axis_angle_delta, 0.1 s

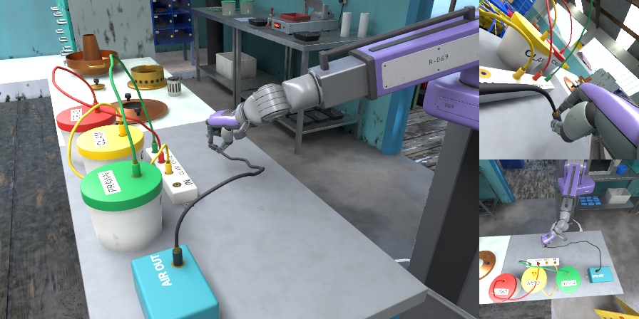R 583 -406 74, -3 -32 -95, 32 -90 29, 0, tips 14 40 122, 16 65 123, 7 32 70, -8 29 64, -17 31 56. Base. Camera 1084 356 521, -53 -70 -47, -80 60 0

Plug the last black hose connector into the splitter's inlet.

position: 1.6 1.3 0.8; rotation: 0.29 -0.84 -0.45 10.0; thumb: 0.3 1.6 -0.7; index: 0.2 -1.5 -0.4; middle: 0.0 0.0 -0.1; ring: 0.0 0.1 -0.1; little: 0.1 0.0 0.1
base: 0.0 0.0 0.0
